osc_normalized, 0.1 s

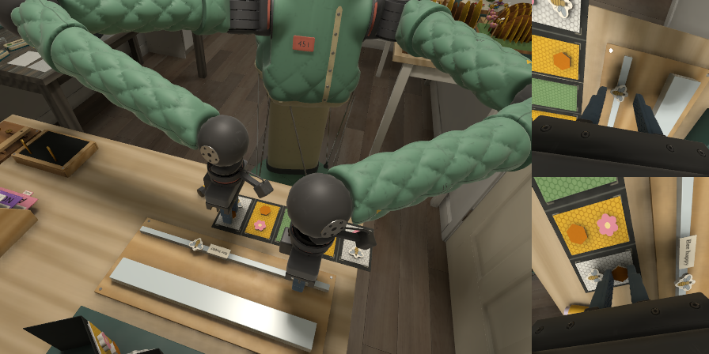R 690 -225 29, 0 0 -100, 96 -28 0, 23. L 835 -77 45, 0 -1 -100, 96 -28 0, 43. Camera 1097 -152 585, -68 0 -73, -2 100 3

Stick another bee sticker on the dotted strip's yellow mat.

[0.000, 0.001, -0.021, 0.001, 0.000, 0.013, 0.78, -0.010, -0.006, -0.025, 0.008, -0.008, -0.013, 0.22]
